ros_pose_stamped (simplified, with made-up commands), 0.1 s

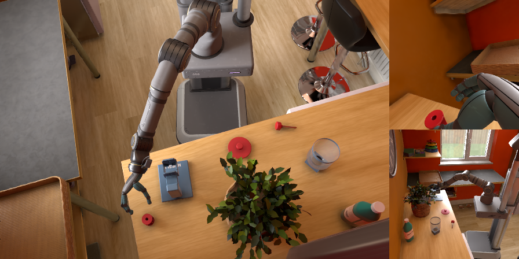R 706 -235 66, 78 41 -47, 47 -89 0, 55, tips 13 6 104, 18 73 106, 3 73 105. Camera 894 36 1124, -40 -7 -91, 0 100 -8
pose: {position: {x: 0.7057, y: -0.2350, z: 0.0659}, orientation: {x: -0.833, y: -0.205, z: -0.499, w: 0.123}}
gripper: {position: 0.0547}
thumb: {thumb_x: 0.0127, thumb_y: 0.0055, thumb_z: 0.1045}
index: {index_x: 0.0177, index_y: 0.0726, index_z: 0.1056}
middle: {middle_x: 0.0035, middle_y: 0.0731, middle_z: 0.1053}

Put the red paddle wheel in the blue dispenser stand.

pose: {position: {x: 0.7057, y: -0.2351, z: 0.0653}, orientation: {x: -0.832, y: -0.205, z: -0.501, w: 0.123}}
gripper: {position: 0.0548}
thumb: {thumb_x: 0.0123, thumb_y: 0.0053, thumb_z: 0.1046}
index: {index_x: 0.0177, index_y: 0.0728, index_z: 0.1056}
middle: {middle_x: 0.0035, middle_y: 0.0732, middle_z: 0.1054}
